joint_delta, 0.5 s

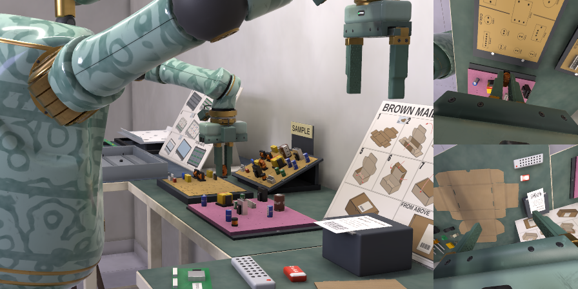R joints 139 58 -109 78 -126 138 147, 508 -425 322, 0 0 -100, 0 100 0, 110. L joints 109 51 -106 110 119 -94 2, 480 239 83, 1 0 -100, 100 9 1, 12. Torso joints 265. Base. Camera 26 -1262 374, 28 95 -14, 96 -28 0

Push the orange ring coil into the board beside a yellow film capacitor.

R500500500501500500500500 L480698508525477478343489 B500500500
